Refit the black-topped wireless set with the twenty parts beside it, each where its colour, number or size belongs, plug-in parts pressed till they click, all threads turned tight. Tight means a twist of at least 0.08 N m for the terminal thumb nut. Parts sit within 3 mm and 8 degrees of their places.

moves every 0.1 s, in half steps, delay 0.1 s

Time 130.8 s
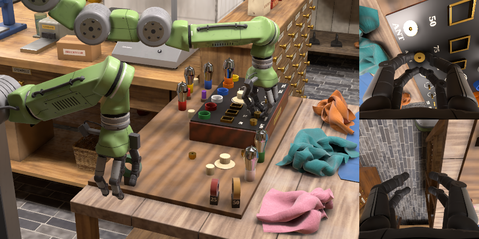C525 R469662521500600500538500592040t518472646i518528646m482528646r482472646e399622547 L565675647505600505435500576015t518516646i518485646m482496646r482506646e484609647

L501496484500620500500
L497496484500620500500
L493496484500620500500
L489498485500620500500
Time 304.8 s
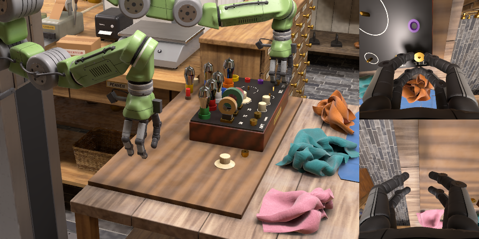C525 R479663567500600500537500593040t518472646i518528646m482528646r482472646e417625606 L589675708505600496563500578015t518515646i518484646m482495646r482505646e508613711

L481496491500614500500
L480496493500614500500t500485494i500522490m500524487r500476487
L482496493500614500500t499483493i500523489m500526485r500474485
L482498495500604500500t499482492i500524489m500528484r500473484
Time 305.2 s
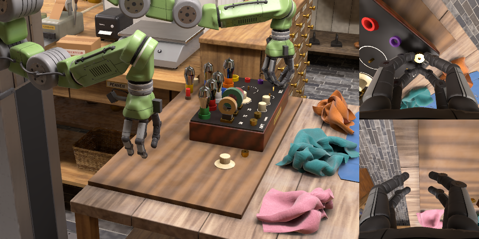C525 R479663567500600500537500593040t518472646i518528646m482528646r482472646e417625606 L586674707501600493598500518014t519515646i518485645m482495646r482505646e508614711

L484498497500588500500i500524488r500473483
L488498499500560500500
L492498498500528500500
hold
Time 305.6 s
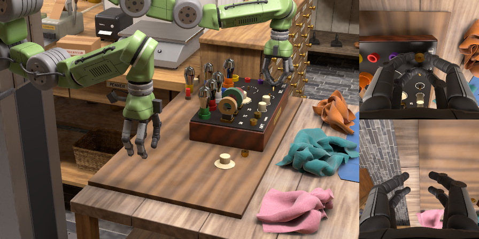C525 R479663567500600500537500593040t518472646i518528646m482528646r482472646e417625606 L584675707497600494590500456013t520515646i518486645m482495646r482505646e508614711

hold
hold
Lt499491496i501513495m500515493r500485493
Lt500499500i500501500m500501500r500499500
